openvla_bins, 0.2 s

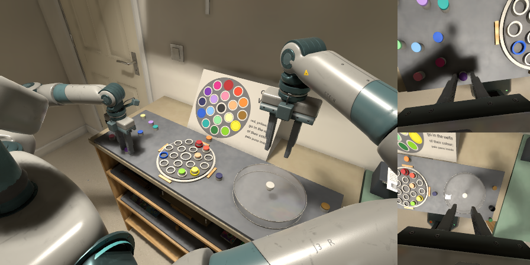R 223 46 622, 2 80 60, 81 34 -47, 44. L -308 70 948, 1 79 61, 81 35 -47, 40. Base. Camera 664, -1 -80 -61

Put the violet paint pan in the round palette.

128 128 128 128 128 128 88 128 128 128 128 128 128 0 128 128 128
